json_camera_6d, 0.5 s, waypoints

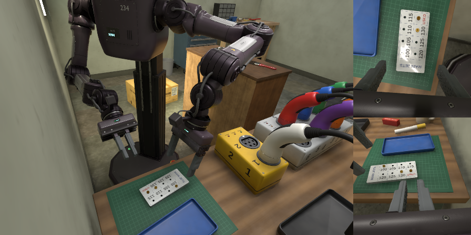R -139 108 561, 48 81 -33, -82 28 -50, 16. L 11 129 548, -31 89 34, -60 -46 65, 85. Camera 484, 4 -83 -55
{"right": {"position": [-0.139, 0.108, 0.561], "rotation": [0.310, -0.510, -0.802, -0.822, 0.281, -0.496], "gripper": 0.016}, "left": {"position": [0.011, 0.129, 0.548], "rotation": [-0.732, 0.003, -0.681, -0.605, -0.464, 0.648], "gripper": 0.085}}

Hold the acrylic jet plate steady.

{"right": {"position": [-0.140, 0.126, 0.573], "rotation": [0.310, -0.510, -0.802, -0.822, 0.281, -0.496], "gripper": 0.016}, "left": {"position": [0.010, 0.147, 0.559], "rotation": [-0.732, 0.004, -0.681, -0.605, -0.463, 0.648], "gripper": 0.085}}
